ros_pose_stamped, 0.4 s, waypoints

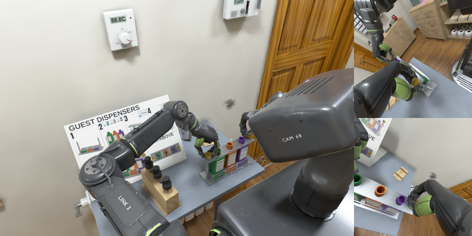R 407 -267 1047, 0 2 -100, 99 -12 0, 0, tips 24 47 119, 23 60 125, 6 63 126, -10 42 57, -22 41 52. L 408 -66 1043, 0 -1 -100, 36 93 -1, 14, tips 20 -35 123, 25 -68 126, 5 -59 124, -10 -41 56, -22 -41 51. Base. Camera -63 295 1625, 72 -38 -58, -48 -87 -4
right_pose: {position: {x: 0.4072, y: -0.2667, z: 1.0473}, orientation: {x: -0.747, y: -0.665, z: -0.006, w: 0.007}}
right_gripper: {position: 0.0000}
right_thumb: {thumb_x: 0.0241, thumb_y: 0.0467, thumb_z: 0.1189}
right_index: {index_x: 0.0233, index_y: 0.0595, index_z: 0.1252}
right_middle: {middle_x: 0.0063, middle_y: 0.0634, middle_z: 0.1260}
right_ring: {ring_x: -0.0097, ring_y: 0.0415, ring_z: 0.0572}
right_little: {little_x: -0.0216, little_y: 0.0410, little_z: 0.0519}
left_pose: {position: {x: 0.4082, y: -0.0658, z: 1.0431}, orientation: {x: 0.185, y: 0.983, z: -0.003, w: 0.003}}
left_gripper: {position: 0.0138}
left_thumb: {thumb_x: 0.0205, thumb_y: -0.0347, thumb_z: 0.1228}
left_index: {index_x: 0.0247, index_y: -0.0676, index_z: 0.1258}
left_middle: {middle_x: 0.0046, middle_y: -0.0594, middle_z: 0.1236}
left_ring: {ring_x: -0.0100, ring_y: -0.0411, ring_z: 0.0564}
left_little: {little_x: -0.0216, little_y: -0.0411, little_z: 0.0512}
base: {forward: 0.0000, left: 0.0000, turn_left: 0.000}

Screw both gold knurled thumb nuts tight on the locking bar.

right_pose: {position: {x: 0.4055, y: -0.2737, z: 1.0409}, orientation: {x: -0.896, y: -0.445, z: -0.001, w: 0.005}}
right_gripper: {position: 0.0253}
right_thumb: {thumb_x: 0.0154, thumb_y: 0.0251, thumb_z: 0.1239}
right_index: {index_x: 0.0238, index_y: 0.0679, index_z: 0.1251}
right_middle: {middle_x: 0.0063, middle_y: 0.0686, middle_z: 0.1250}
right_ring: {ring_x: -0.0102, ring_y: 0.0386, ring_z: 0.0629}
right_little: {little_x: -0.0218, little_y: 0.0407, little_z: 0.0564}
left_pose: {position: {x: 0.4073, y: -0.0667, z: 1.0430}, orientation: {x: 0.433, y: 0.901, z: 0.003, w: -0.003}}
left_gripper: {position: 0.0178}
left_thumb: {thumb_x: 0.0189, thumb_y: -0.0317, thumb_z: 0.1236}
left_index: {index_x: 0.0250, index_y: -0.0691, index_z: 0.1262}
left_middle: {middle_x: 0.0046, middle_y: -0.0637, middle_z: 0.1241}
left_ring: {ring_x: -0.0105, ring_y: -0.0411, ring_z: 0.0563}
left_little: {little_x: -0.0212, little_y: -0.0409, little_z: 0.0510}
base: {forward: -0.0002, left: -0.0003, turn_left: -0.002}
